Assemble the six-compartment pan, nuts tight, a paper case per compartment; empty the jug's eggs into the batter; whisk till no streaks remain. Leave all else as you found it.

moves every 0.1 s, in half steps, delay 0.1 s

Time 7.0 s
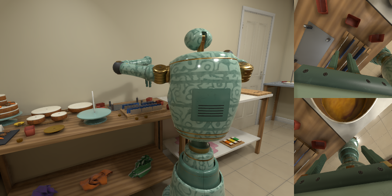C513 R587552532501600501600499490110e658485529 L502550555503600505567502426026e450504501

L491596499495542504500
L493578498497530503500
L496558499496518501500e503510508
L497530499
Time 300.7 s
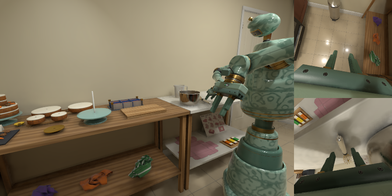C513 R648582573487574566402500481050e680520600 L568549380451585482464499593036e652476352

hold
hold
hold
hold
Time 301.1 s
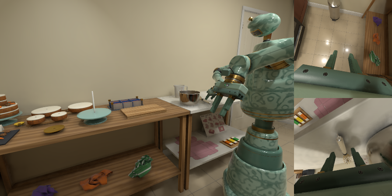C513 R648582573487574566402500480050e680520600 L568549379451585482464499593036e652476352

hold
R499518515e515508506
R497534528e527512510
R496536533e528514510
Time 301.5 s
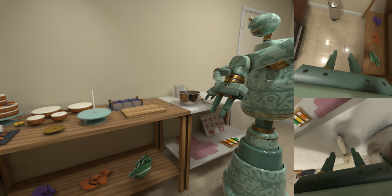C513 R648584575487574566402500481050e683522601 L568549379451585482464499593036e652476352

R495532529
R496528525
R497524522498498501500
R498514513
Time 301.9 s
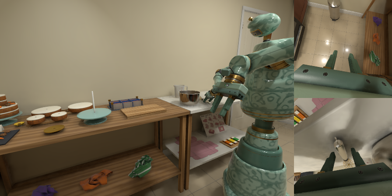C513 R647591581487574566402501480050e688524603 L568549379451585482464499593036e652476352

R499504504
hold
R500502500500500500460
R500502500500500500460
